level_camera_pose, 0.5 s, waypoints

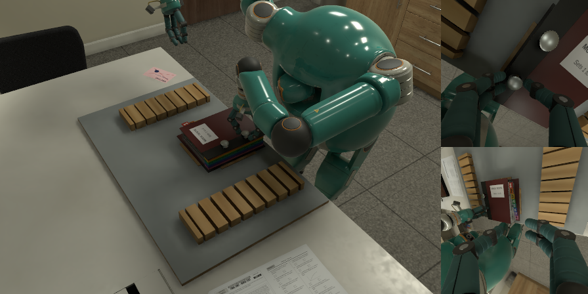R -135 653 1260, 28 87 -41, -47 50 73, 35, tips 0 -27 145, 12 25 146, -12 26 146. L 76 849 1010, 0 100 1, -91 -1 40, 28, tips 0 23 145, 12 -22 146, -12 -22 146. Base. Camera 947, 0 67 74, 100 0 0
R466663565528587459453550573035t500500500i500500500m500500500 L519712502500600501409499540028t500500500i500500500m500500500 B500500500

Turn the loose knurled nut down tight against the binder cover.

R466663565528587459453550573036t500499500 L519712502500600501423500437019t500497500i500507500m500506500
